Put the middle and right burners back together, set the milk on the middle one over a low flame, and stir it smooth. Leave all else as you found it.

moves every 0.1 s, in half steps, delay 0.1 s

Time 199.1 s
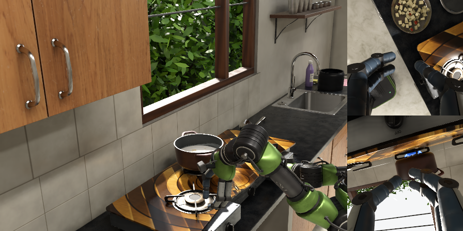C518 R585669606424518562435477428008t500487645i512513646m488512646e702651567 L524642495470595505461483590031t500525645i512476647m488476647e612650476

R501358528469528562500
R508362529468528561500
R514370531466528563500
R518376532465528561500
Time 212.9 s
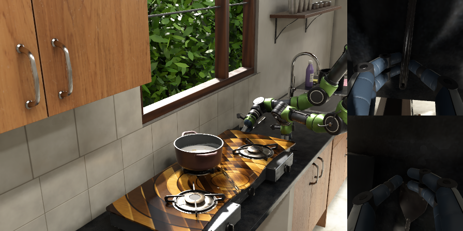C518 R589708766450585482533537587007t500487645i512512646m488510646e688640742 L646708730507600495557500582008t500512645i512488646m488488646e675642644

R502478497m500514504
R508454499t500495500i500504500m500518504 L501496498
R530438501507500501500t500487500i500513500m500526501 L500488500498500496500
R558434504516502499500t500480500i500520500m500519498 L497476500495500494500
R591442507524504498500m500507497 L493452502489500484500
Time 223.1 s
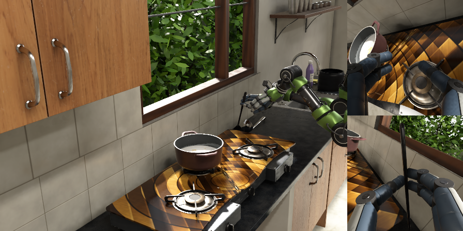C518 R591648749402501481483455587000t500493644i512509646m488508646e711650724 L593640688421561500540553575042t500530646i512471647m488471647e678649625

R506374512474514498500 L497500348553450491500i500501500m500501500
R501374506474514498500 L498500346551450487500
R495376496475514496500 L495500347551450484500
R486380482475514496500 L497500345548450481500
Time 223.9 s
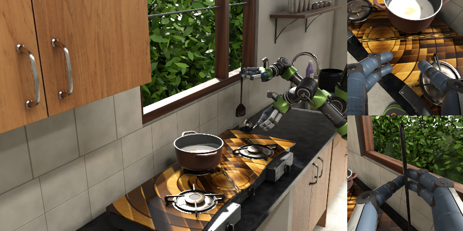C518 R588610748400503496496481598000t500493644i512509646m488508646e705649727 L592641639434575495491499600041t500530646i512472647m488472646e698652607

R446416410481510498500 L494500345533446467500
R442432402486508499500 L495500344530444465500
R438446394487506500500 L495500344527444462500
R435462388 L495500344524444463500
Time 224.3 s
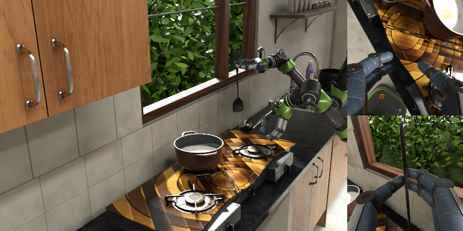C518 R579596734400504502501492600000t500493644i512509646m488508646e696647726 L591642614450586495461483591041t500530646i512472647m488472646e693652607

R434472383494502501500 L496500362521450466500
R434478380496502499500 L497498406513464477500
R435482378
R434484380497502500500
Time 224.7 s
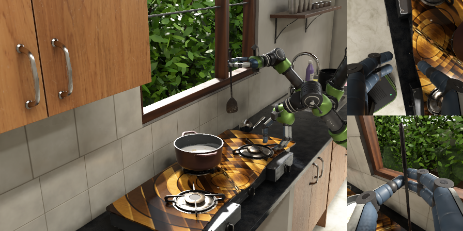C518 R568591716400505504503496600000t500493644i512509646m488508646e688644720 L591642592468595495435482574041t500530646i512472647m488472646e681650603

R434486380497502500500
R434484380 L503498500
R432484379497500500500
R432484379497500500500
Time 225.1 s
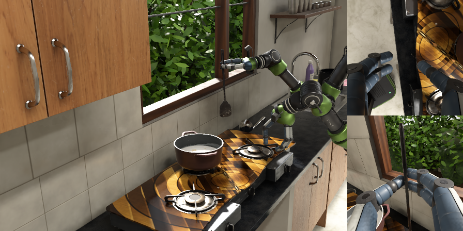C518 R557588696400505505505497600000t500493644i512509646m488508646e680640713 L591642590470595495432483572041t500530646i512472647m488472646e680650602

R432484379497500500500
R432484379497502500500
R441486393
R461490429
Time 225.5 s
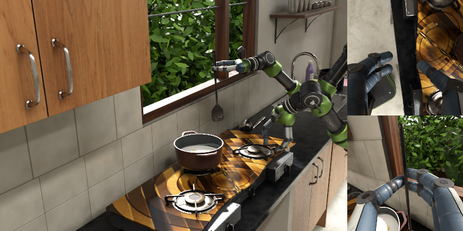C518 R545586677400505505505499600000t500493644i512509646m488508646e670634704 L591642590470595494432483572041t500530646i512472647m488472646e680650602

hold
hold
hold
hold
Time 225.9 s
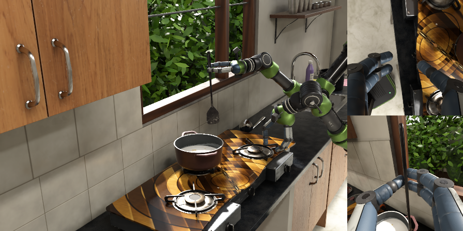C518 R540585667400505506506499600000t500493644i512509646m488508646e666630699 L591642590470595494432483572041t500530646i512472647m488472646e680650602

hold
Rt500521489
R503498502
R505498506 L503498502
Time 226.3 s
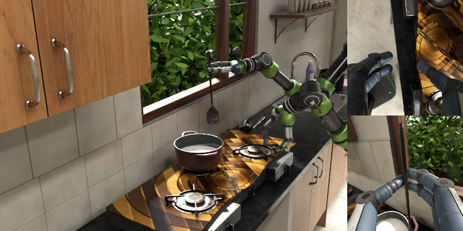C518 R540585667400505506506499600000t500492644i512508646m488508646e666630699 L591642590470595494432483572041t500530646i512472647m488472646e680650602

hold
hold
hold
hold
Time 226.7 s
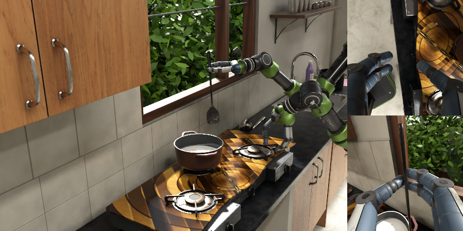C518 R540585668400505506506499600000t500492644i512508646m488508646e667630700 L591642590470595494432483572041t500530646i512472647m488472646e680650602

hold
B502506500
B507519500
B512533500
B516543500
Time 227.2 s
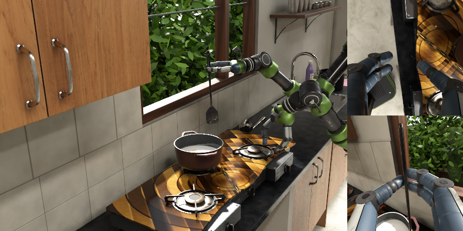C518 R538585666400505506506500600000t500492644i512508646m488508646e664630697 L589641587469595494432483572041t500530646i512472647m488472646e678650599

R492504484 B517548500
B517546500
B514539500
R511494511497500500500 L510492510 B510527500
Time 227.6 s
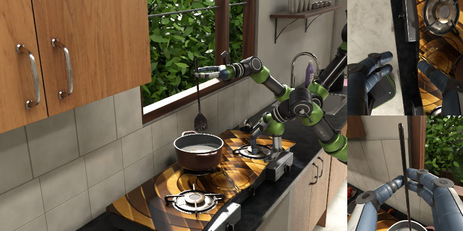C518 R524586645400506506506499600000t500492644i512508646m488508646e652630680 L575643567470595495432483572041t500530646i512472647m488472646e665650582

R513492515 B504512500
hold
hold
hold
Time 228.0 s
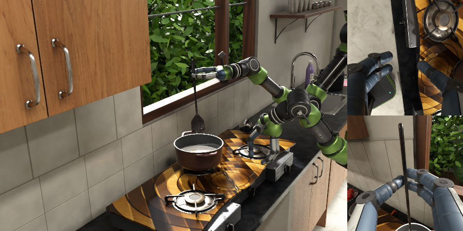C518 R522585642400506506506500600000t500492644i512508646m488508646e648631674 L573642564470595494432483572041t500530646i512472647m488472646e661650576

hold
hold
hold
hold
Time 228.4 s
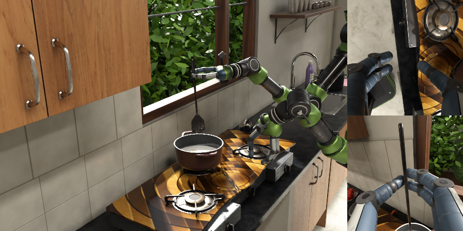C518 R522586642400506506506500600000t500492644i512508646m488508646e648630674 L572642564470595494432483572041t500530646i512472647m488472646e661650576

hold
hold
hold
hold
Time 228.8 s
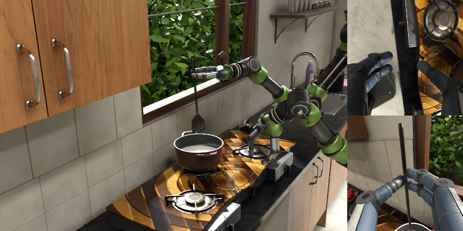C518 R522585642400506506506500600000t500492644i512508646m488508646e648630674 L573642564470595494432483572041t500530646i512472647m488472646e661650576

hold
hold
R503526502
R503556502
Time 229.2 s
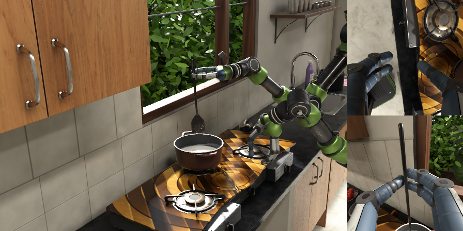C518 R522585642400506506506500600000t500492644i512508646m488508646e648630674 L572642564470595494432483572041t500530646i512472647m488472646e661650576

R504580501
R503588500
R503590500
R503590500t500521489i500478488m500477487
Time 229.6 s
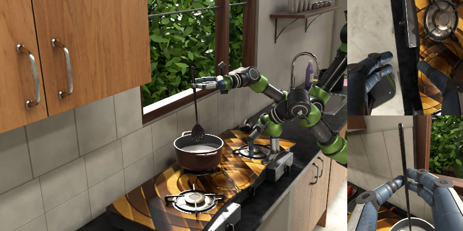C518 R522600642400506506506500600000t500492644i512508646m488508646e654635675 L573642564470595494432483572041t500530646i512472647m488472646e661650576

R503590500
R504586498
R508564483
R515540468
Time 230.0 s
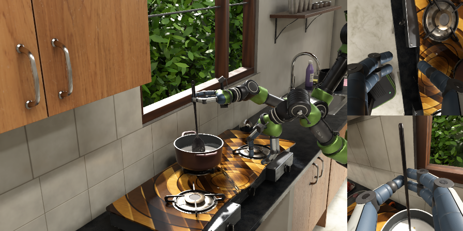C518 R522612641400506506506500600000t500492644i512508646m488508646e657637676 L573642564470595494432483572041t500530646i512472647m488472646e661650576

R533516465
R552506475
R562500505
R557498534
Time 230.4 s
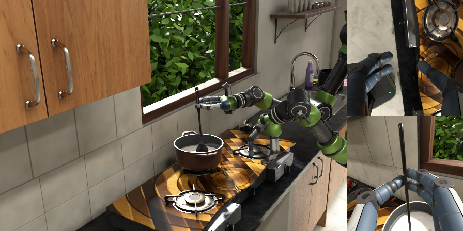C518 R528616637400506506506500600000t500492644i512508646m488508646e663640675 L573642564470595494432483572041t500530646i512472647m488472646e661650576

R534498560
R507498572
R476498573
R455498564
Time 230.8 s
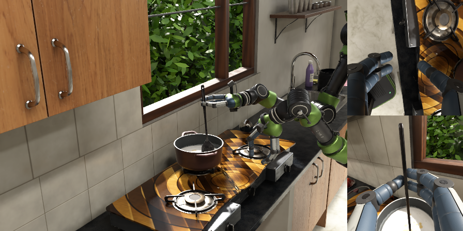C518 R532616645400506506506500600000t500492644i512508646m488508646e667643678 L573642564470595494432483572041t500530646i512472647m488472646e661650576

R437498545
R428498525
R426496498
R430496476
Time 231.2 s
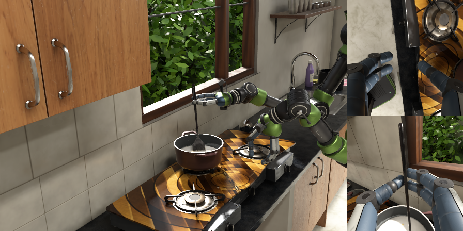C518 R521616652400506506506500600000t500492644i512508646m488508646e660640680 L573642564470595494432483572041t500530646i512472647m488472646e661650576

R443496453
R458498437
R482498425
R506496421
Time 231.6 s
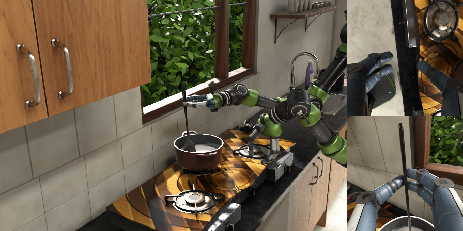C518 R511616644400506506506500600000t500492644i512508646m488508646e651633677 L572642564470595494432483572041t500530646i512472647m488472646e661650576

R531496428
R554496438
R570498459
R580498479
